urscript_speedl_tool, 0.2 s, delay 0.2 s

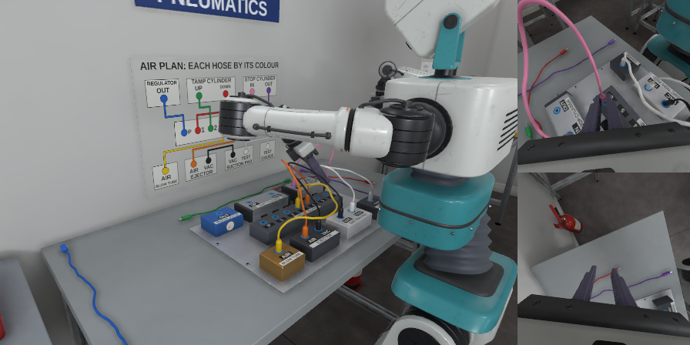R 485 291 1272, 0 100 0, 21 0 -98, 36. L 216 368 984, 58 80 13, 23 0 -97, 13. Base. Camera 462, 0 33 94, 100 -1 0

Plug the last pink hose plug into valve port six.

speedl(in_tool([0.000, 0.000, 0.000, 0.00, 0.00, 0.00]), a=5) # right
rq_move(184) # right
speedl(in_tool([-0.004, -0.001, 0.003, 0.00, 0.00, 0.00]), a=5) # left
rq_move(254) # left
set_base([0.000, 0.000, 0.00])
